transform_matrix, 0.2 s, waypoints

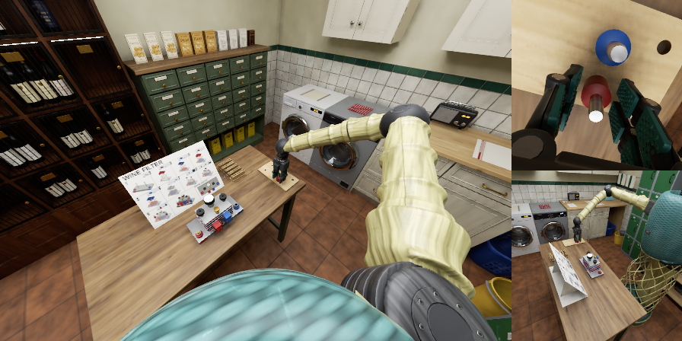R 739 -444 43, 0 0 -100, -94 -34 0, 44. Base. Camera 126 -33 811, 66 -27 -70, -38 -92 0
matrix: 0.344 -0.939 -0.002 0.739 -0.939 -0.344 0.004 -0.444 -0.005 0.001 -1.000 0.043; gripper: 0.044
base: 0.000 0.000 0.000

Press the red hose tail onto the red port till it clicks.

matrix: 0.330 -0.944 0.001 0.739 -0.944 -0.330 0.004 -0.444 -0.003 -0.002 -1.000 0.043; gripper: 0.020
base: 0.000 0.000 0.001
